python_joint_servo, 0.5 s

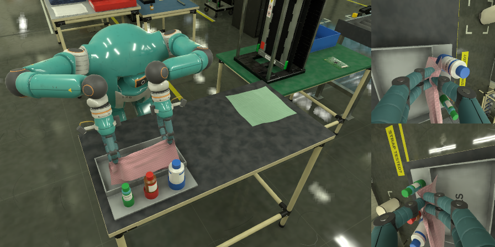R joints 128 71 -76 90 90 -86 -127, 639 -225 144, 34 -1 -94, -94 8 -34, 0, tips 0 -22 144, 12 -8 142, -12 -8 143. L joints 130 30 -66 65 -103 95 57, 645 -34 146, 34 0 -94, 94 -9 33, 0, tips 0 5 146, 12 -5 148, -12 -6 147. Torso joints 322. Base. Camera 1265 -288 798, -67 34 -66, 45 89 1
right.servo_j([2.231, 1.242, -1.335, 1.573, 1.570, -1.496, -2.221])
right.gripper.move(0.000)
right.move_thumb(0.000, -0.022, 0.144)
right.move_index(0.012, -0.008, 0.142)
right.move_middle(-0.012, -0.008, 0.143)
left.servo_j([2.274, 0.528, -1.155, 1.132, -1.793, 1.666, 0.989])
left.gripper.move(0.000)
left.move_thumb(0.000, 0.005, 0.146)
left.move_index(0.012, -0.005, 0.148)
left.move_middle(-0.012, -0.006, 0.147)
torso.move(0.322)
base.move(0.000, 0.000, 0.000)

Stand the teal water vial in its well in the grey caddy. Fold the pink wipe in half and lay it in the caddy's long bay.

right.servo_j([2.181, 1.248, -1.370, 1.605, 1.658, -1.514, -2.211])
right.move_thumb(0.000, -0.015, 0.141)
right.move_index(0.012, -0.011, 0.141)
right.move_middle(-0.012, -0.012, 0.141)
left.servo_j([2.200, 0.523, -1.145, 1.170, -1.719, 1.703, 1.026])
left.move_thumb(0.000, -0.014, 0.136)
left.move_index(0.012, 0.009, 0.141)
left.move_middle(-0.012, 0.010, 0.140)
torso.move(0.323)
